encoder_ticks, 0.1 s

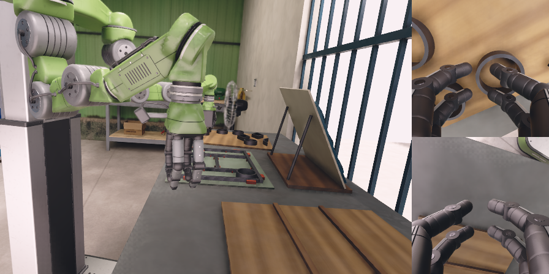R joints 23 7 88 20 116 153 -25, 522 -383 126, 0 0 -100, -47 88 0, 17, tips 18 -16 147, 18 17 147, -18 16 146, -18 -16 146. L joints 54 25 54 29 52 -136 59, 402 639 53, 1 0 -100, -48 -88 0, 20, tips 19 18 147, 18 -18 147, -18 -18 147, -18 18 146. Torso joints 675. Base. Camera 639 -847 314, -16 97 -21, 98 17 7
2309,2130,3045,2273,3365,3789,1763,17,18,-16,147,18,17,147,-18,16,146,-18,-16,146,2664,2328,2659,2378,2638,495,2718,20,19,18,147,18,-18,147,-18,-18,147,-18,18,146,675,0,0,2048

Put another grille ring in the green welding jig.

2309,2130,3045,2273,3365,3789,1763,17,18,-16,147,18,17,147,-18,16,147,-18,-17,147,2665,2321,2656,2383,2633,502,2713,20,19,18,147,18,-17,146,-18,-17,147,-18,18,146,675,0,0,2048
